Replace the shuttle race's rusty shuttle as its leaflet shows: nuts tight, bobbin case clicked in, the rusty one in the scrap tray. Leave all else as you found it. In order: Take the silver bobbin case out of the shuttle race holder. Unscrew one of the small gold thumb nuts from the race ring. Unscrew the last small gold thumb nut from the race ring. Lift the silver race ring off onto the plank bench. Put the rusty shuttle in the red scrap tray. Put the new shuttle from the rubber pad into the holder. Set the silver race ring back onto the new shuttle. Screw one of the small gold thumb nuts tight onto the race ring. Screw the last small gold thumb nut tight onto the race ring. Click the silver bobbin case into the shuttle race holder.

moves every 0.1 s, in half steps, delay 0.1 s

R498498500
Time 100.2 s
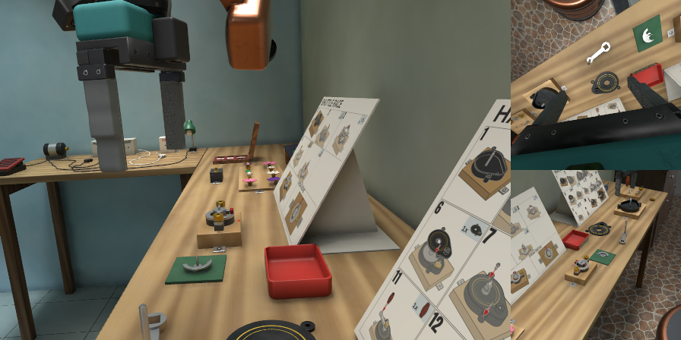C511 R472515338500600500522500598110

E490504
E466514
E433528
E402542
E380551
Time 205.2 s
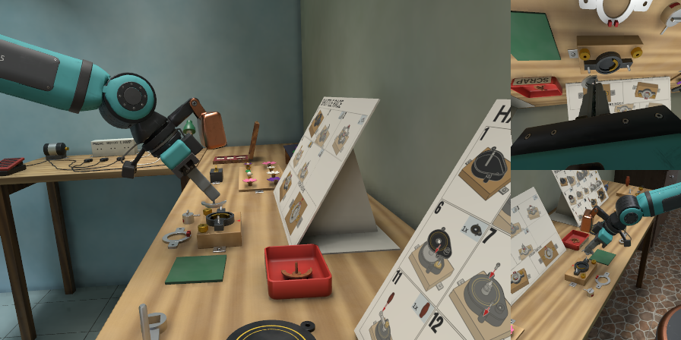C511 R477549424558580516473501596003

R503540528502508501500
R499528510500506500500
hold
R496504499
hold
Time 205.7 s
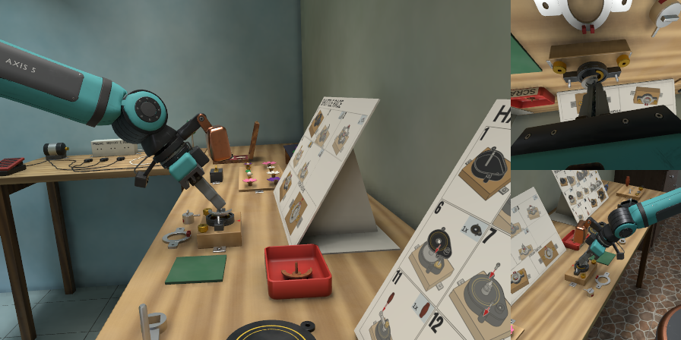C511 R478556429558580513478500598003

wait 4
R498496498
hold
hold
R497498497
R497504497500500498500
R497508497501500496500
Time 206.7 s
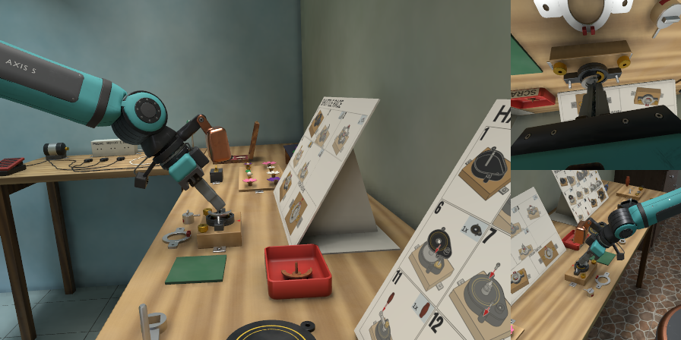C511 R478556429559580513478500598003

R498510500
R498510500
R498510498
hold
hold
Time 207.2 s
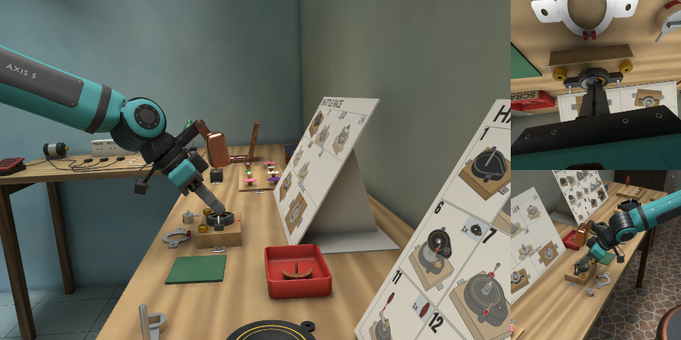C511 R478559429560579513478500598003

R498496500
hold
R498496500
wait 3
R498498498500500500511
hold
hold
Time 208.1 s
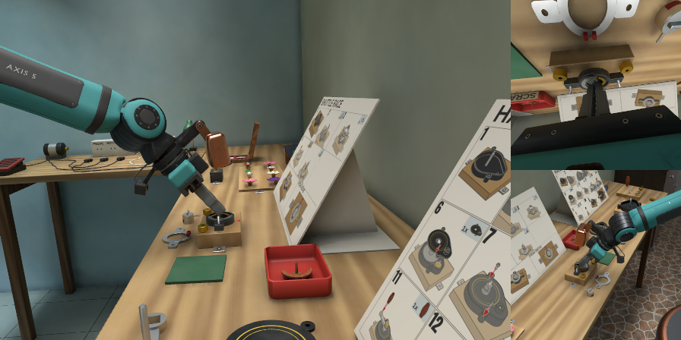C511 R478559429560579513478500598014

hold
R496480499
R492468500500502500500
R466470498500508500500
R435484496500514500500
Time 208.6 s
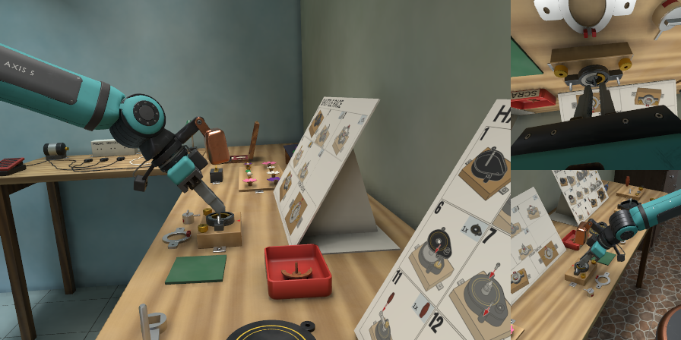C511 R477556429560579512479500598014

R413504494500520500500
R412520494502524500511
R434534496502522500500
R460542497500518502500
R482532498
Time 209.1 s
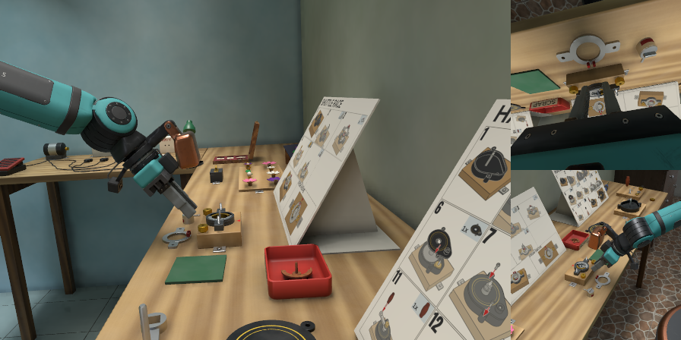C511 R463560428561579504493500600025

hold
R496504498500502500500
hold
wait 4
R498512500
R498524498500502500500
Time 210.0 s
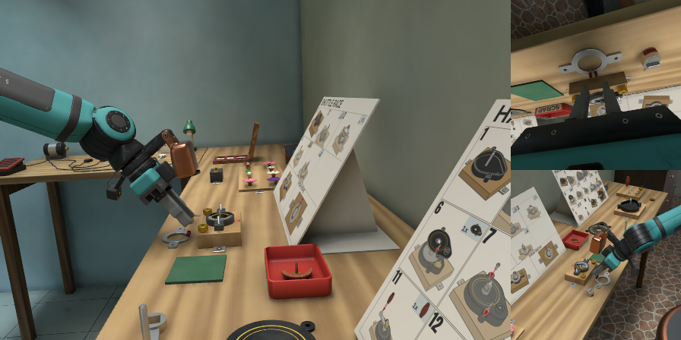C511 R462562428560580502496500600025

R498532498
R498530498
R498520500
hold
hold
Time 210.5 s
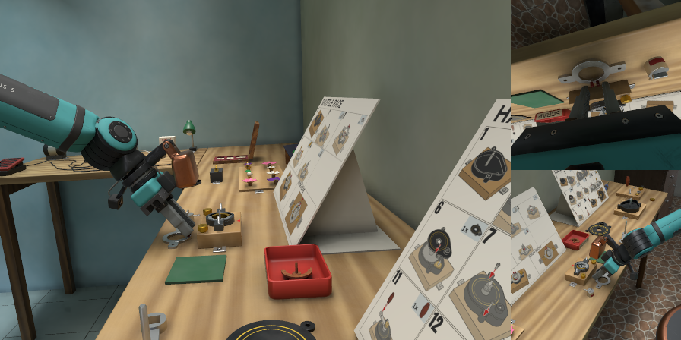C511 R462568428560580502497500600025

R498498498500500500475
hold
hold
hold
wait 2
R498470500
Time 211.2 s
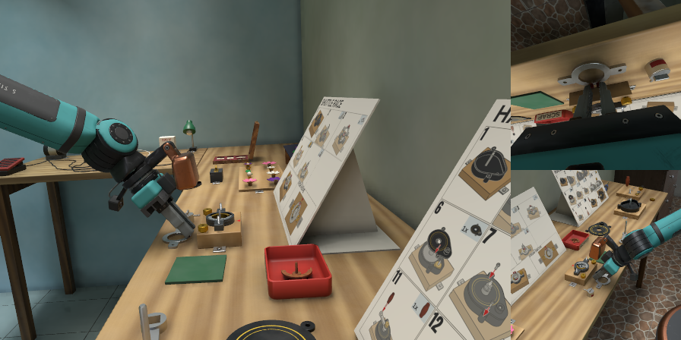C511 R462568428560580502497500600015

R500442500
R510414500
R526406501
R560424502
R588450503500498500500
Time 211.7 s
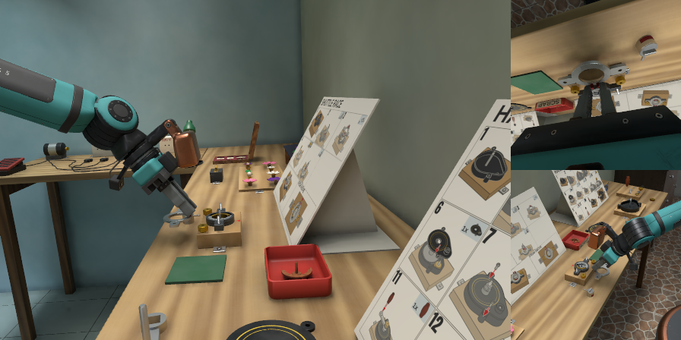C511 R466554428560580502497500600015

R600474503
R592486503
R570496501
R548504500
R526506499
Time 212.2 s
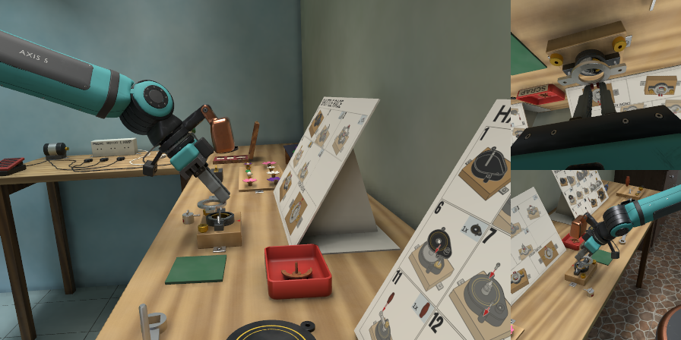C511 R483552429560580502496500600015

hold
hold
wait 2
R498500498
R498502500500502500500
R498506500
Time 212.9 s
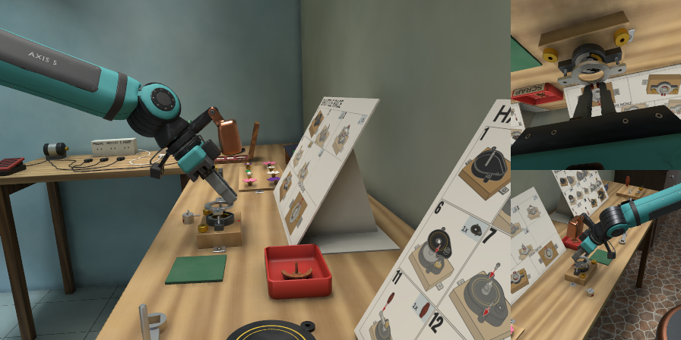C511 R485553429560580502496500600015

R498508500
R498510498
R498512498
R498512498
R498512498
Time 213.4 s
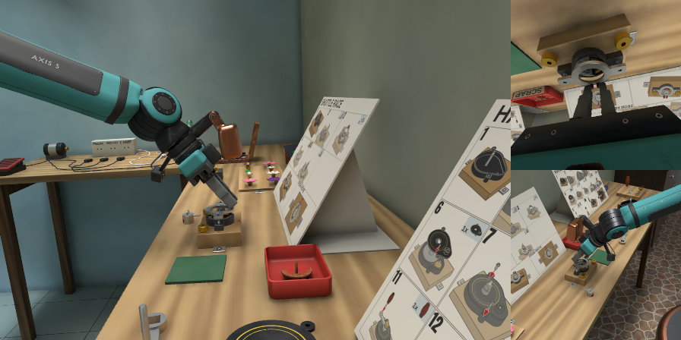C511 R485556429560580502497500600015

R498512500
R498510500
hold
hold
R498496498
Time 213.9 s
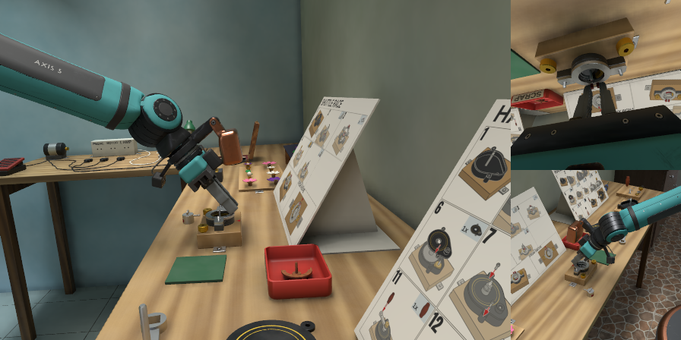C511 R485558429560580502497500600015

hold
hold
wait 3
R498498500500500500510
hold
hold
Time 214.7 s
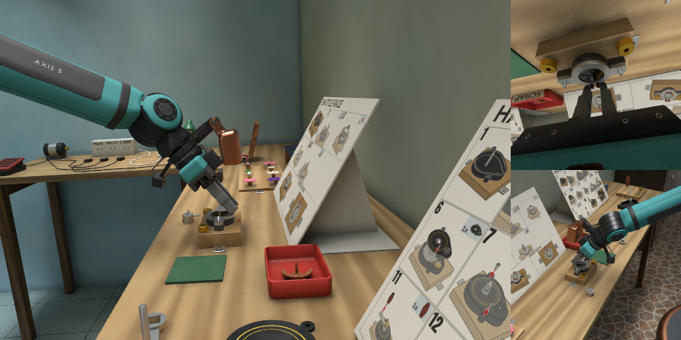C511 R485558429560580502497500600025

hold
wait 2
R496480498
R496466498500496500500
R492466494500480502500
R486480487498460508500
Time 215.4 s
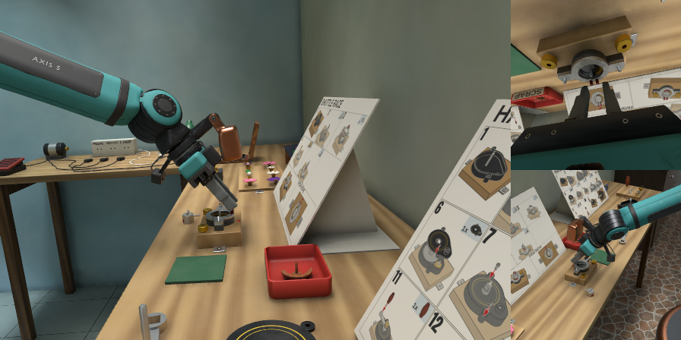C511 R484554429560580504494500600025

R483492483497444510500
R484496486497436512500
R486496487496434511500
R486496490494432513500
R487498490493428512503
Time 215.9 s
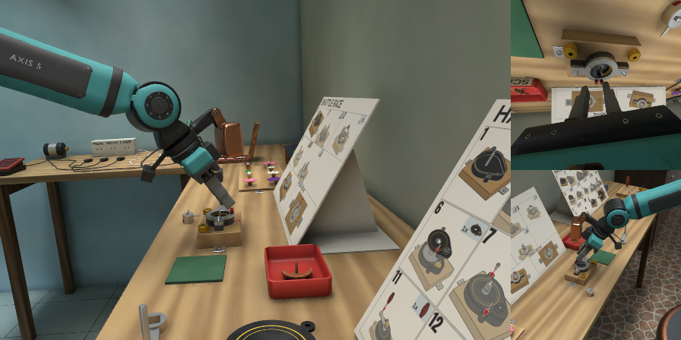C511 R482554426547585523453501588025

R485498490491420513500
R484498487488412514500
R483498486484400513500
R482500484481388512500
R481500484478380510500
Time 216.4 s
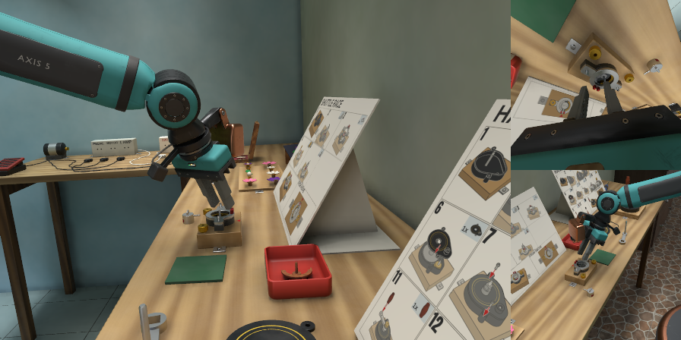C511 R479554424519591536410502543028

R481500483475374508500
R478500481473374501500
R478500482474372497500
R477500480475374492500
R478500480474372489500
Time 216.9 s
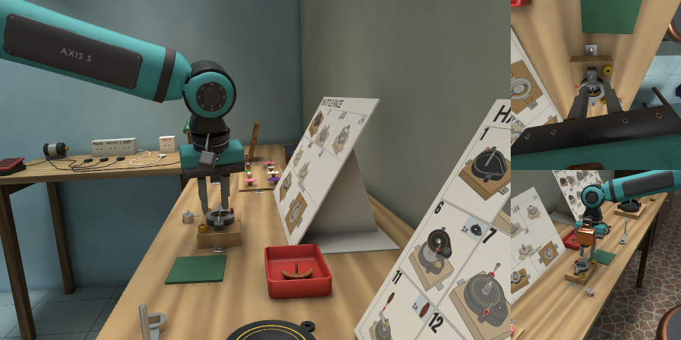C511 R475555421492597523409502458028

R479500479476374485500
R479498481479374481500
R479500481485374479500
R479498480489374476500
R483498486492398482500
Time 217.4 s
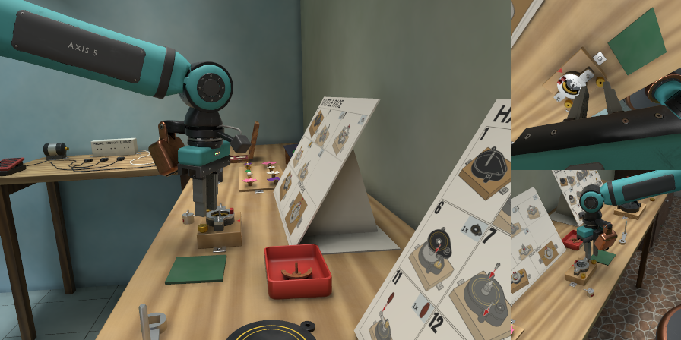C511 R471555417495600503477501403028

R489498490495436487500
hold
hold
hold
hold
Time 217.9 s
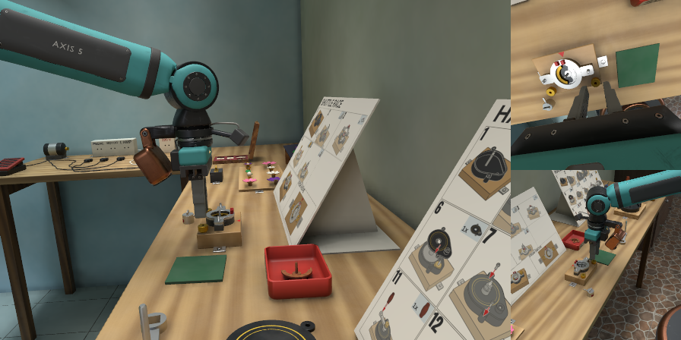C511 R470555416501600500505500400028

R498516498
R498534500
R498544500
R496540500
R496524498
hold
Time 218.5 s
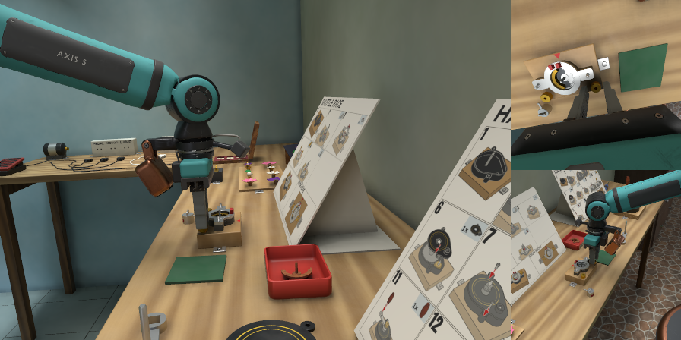C511 R470562416501600500504500400028

hold
R498500498500500500472
hold
hold
R498498500
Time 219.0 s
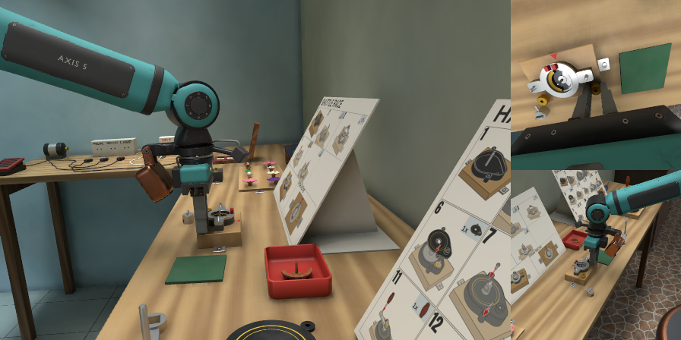C511 R470563416500600500504500400018

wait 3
R498478498
R500460500
R512446503502498500500
R524446505502494500500
R538466508500490500500
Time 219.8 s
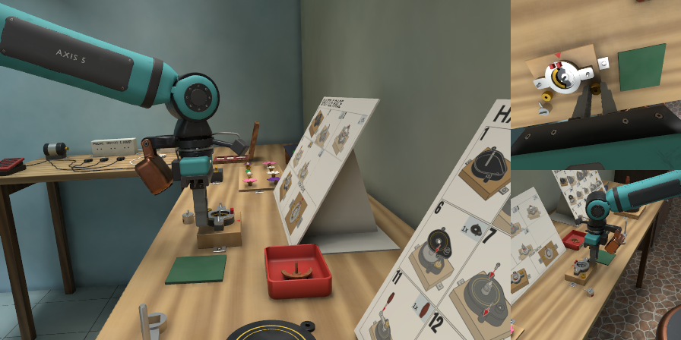C511 R471557416501600500505500400018

R541488510500490500500
R530500508500492500500
R516502503
hold
hold
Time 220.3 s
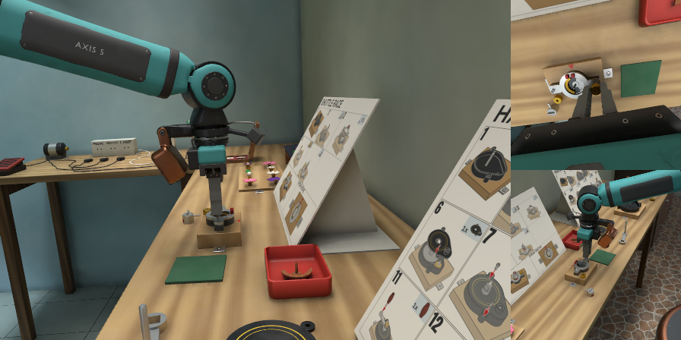C511 R477555418500600500510500401018

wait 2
R498500500
R498504500
R498508498
R498512498
R498512498
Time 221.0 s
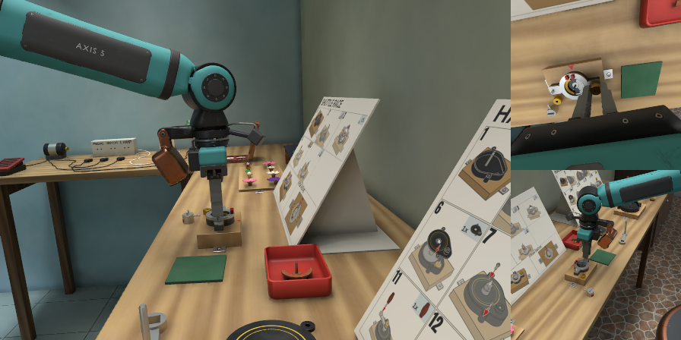C511 R477556418500600500511500401018

hold
hold
R498496498
hold
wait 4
R498498498500544500500
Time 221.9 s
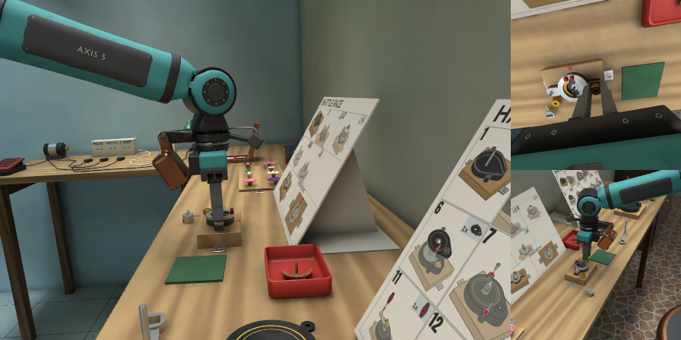C511 R477558418500600500511500401018

R498498498500590500500
R498498498500624500500
R498498498500638500500
R498498499500642500500
R499498498500644500500
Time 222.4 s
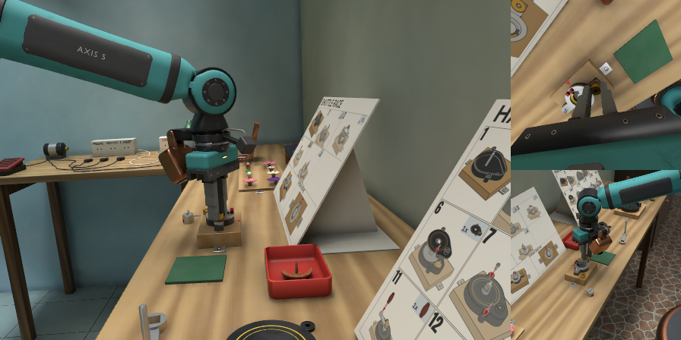C511 R477558418500600500438500421018

R498498497500644500500
R497498497500644500500
R497498496500644500500
R499498497500644500500
R498498498500644500500
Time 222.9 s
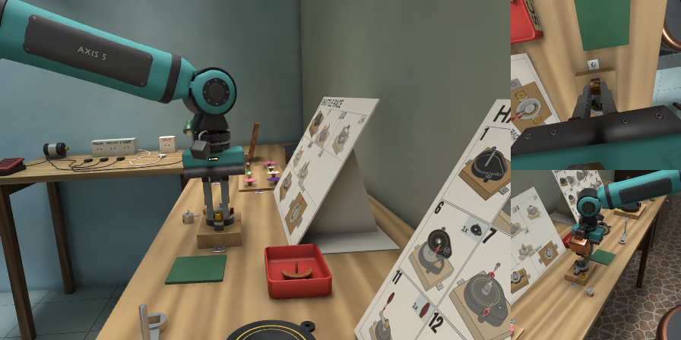C511 R478558418500600500401500510018

R498498496500644500500
R497498497500644500500
R496498497500644500500
R497498497500644500500
R497498498500644500500
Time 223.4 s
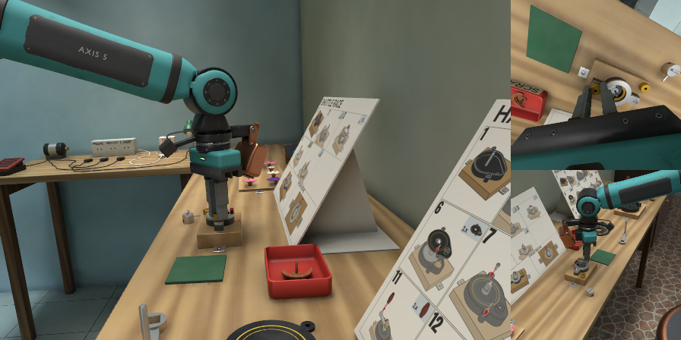C511 R478558418500600500456500590018

R496498498500644500500
R497498497500644500500
R496498498500644500500
R496498499500644500500
R497498499500644500500
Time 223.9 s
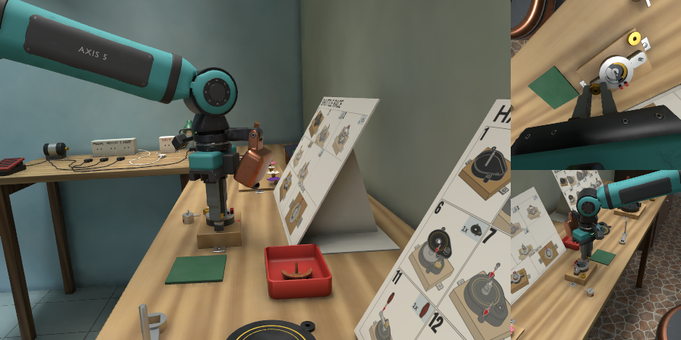C511 R478558418500600500552500585018

R497498499500644500500
R497498500500644500500
R498498499500644500500
R498498499500644500500
R498498500500644500500
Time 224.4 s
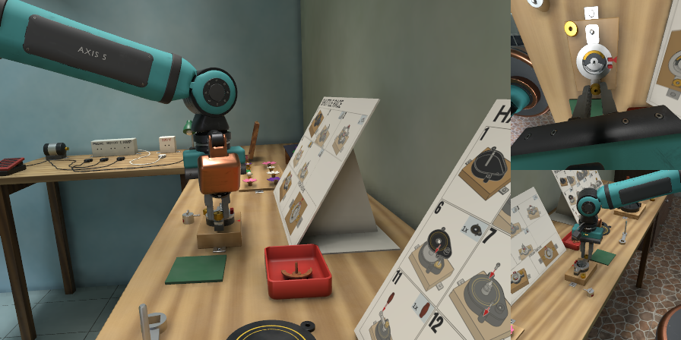C511 R478558418500600500600500500018

R498498500500642500500
R498498500500634500500
R497498499500598500500
hold
R499498499
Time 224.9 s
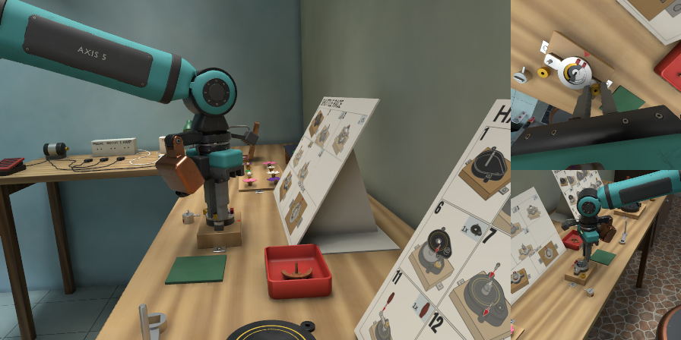C511 R478558418500600500569500428018

hold
hold
hold
R499498499499500499510
R499498499499494499507
R499498499499456499500
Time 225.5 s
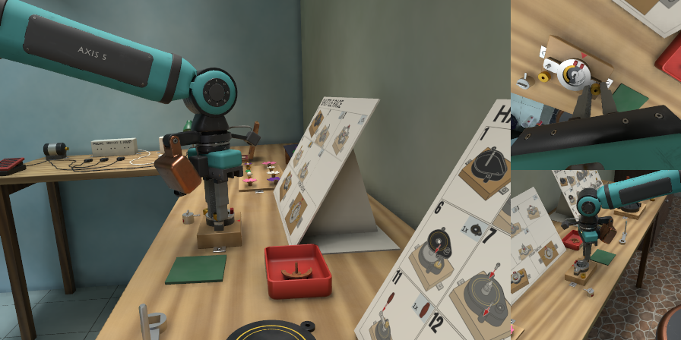C511 R478558418500600500568500426027

R499496499500412500500
R499496499500380500500
R497496500500364500500
R497498499500360500500
R498498499500358500500
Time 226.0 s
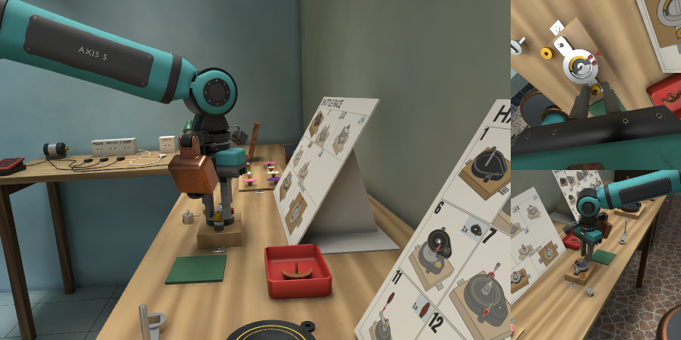C511 R478558418500600500599500484025

R498498498500358500500
R498498500500358500500
R498496499500356500500
R498496499500356500500
R499496499500356500500
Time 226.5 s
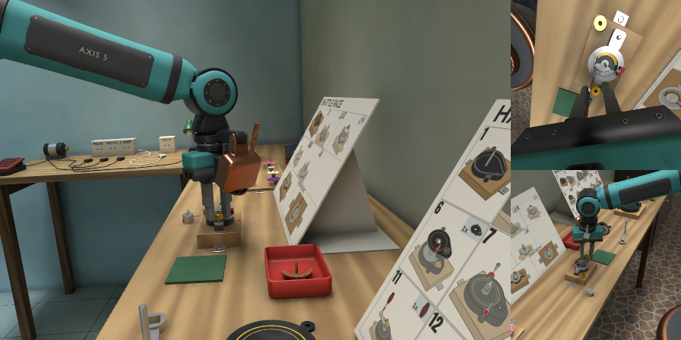C511 R478558418500600499566501575025

R497498500500358500500
R497498499500358500500
R498498498500358500500
R498496498500358500500
R498496498502358500500
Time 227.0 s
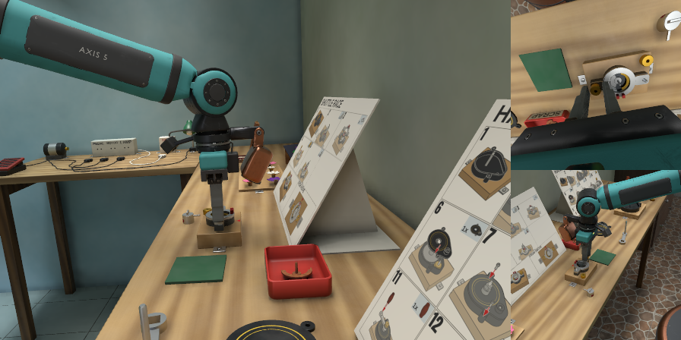C511 R478558418500600499471501596025

R498498499501358503500
R497498498501358503500
R499498499500356500500
R499496498500356500500
R497496499500356500500
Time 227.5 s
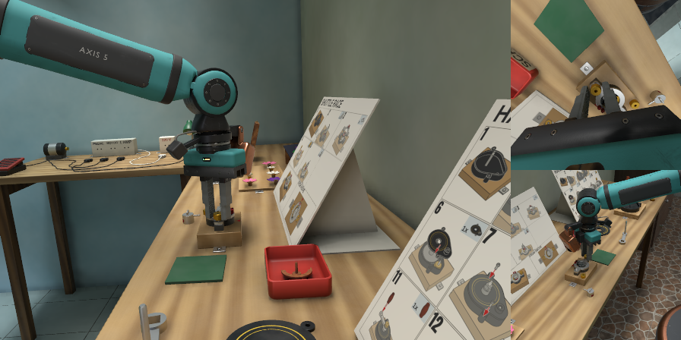C511 R478558418500600499404500527025

R498498498500358502500
R498498498500358502500
R499498498500358502500
R498496499500358500500
R498496499500358500500
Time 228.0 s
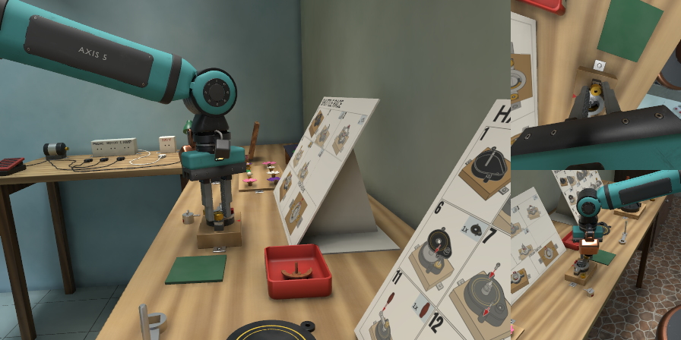C511 R478558418500600499426500433025

R497496500501358501500
R497498499499364503500
R497498499500402500500
R498498498500444500500
hold
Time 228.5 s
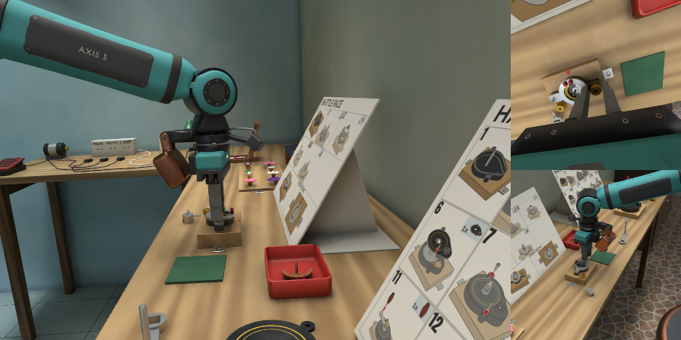C511 R478558418500600500505500400025

R498496498500494500475
hold
hold
hold
R498498498500508500500
R498498498500546500500
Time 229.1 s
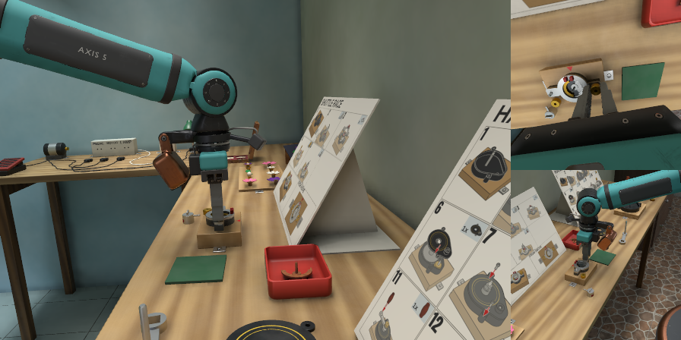C511 R478558418500600500511500401018

R498498498500588500500
R498498498500622500500
R498498498500636498500
R499498498499642498500
R499498498499644498500
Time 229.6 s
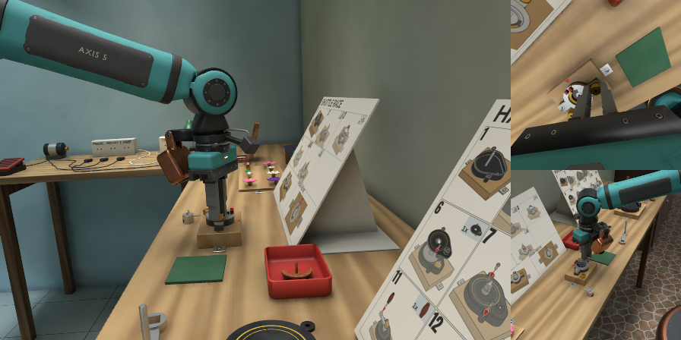C511 R478558418500600500447500415018

R499498498500644500500
R498498499498644499500
R499498497498644499500
R499498497499644497500
R498498498500644498500
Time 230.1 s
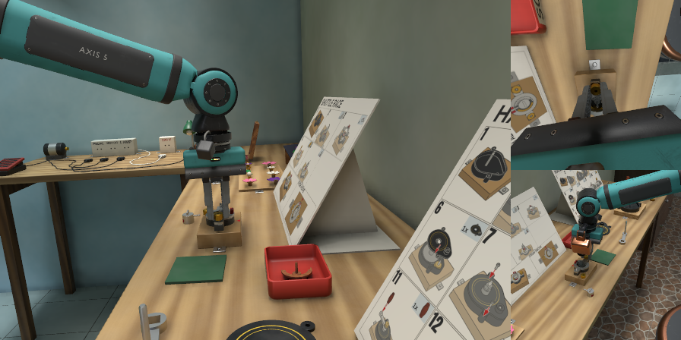C511 R478558418499600499400499501018

R498498498500642498500
R497498497499642498500
R498498497499642498500
R497498497499642498500
R497498498498644499500
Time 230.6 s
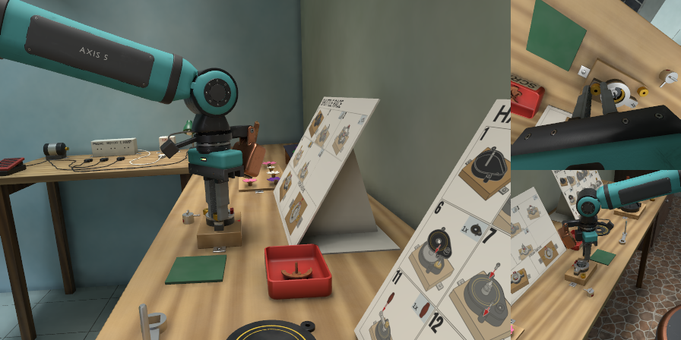C511 R478558418499600500447500585018

R496498498498644499500
R497498497498642500500
R498498498498642498500
R498498498498642498500
R497498499497644499500
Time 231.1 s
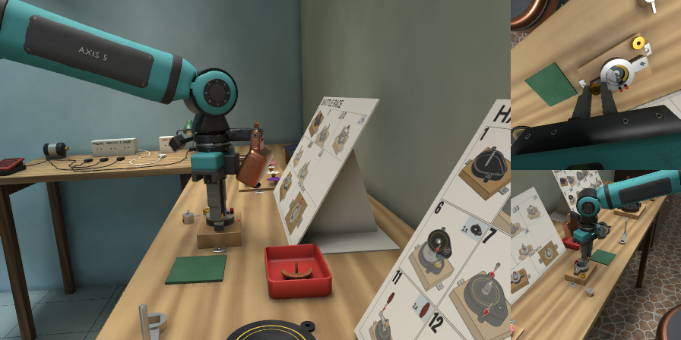C511 R478558418500600500544500590018

R497498499500644500500
R499498499500642500500
R498498499500642500500
R498498499500642500500
R498498500500644500500
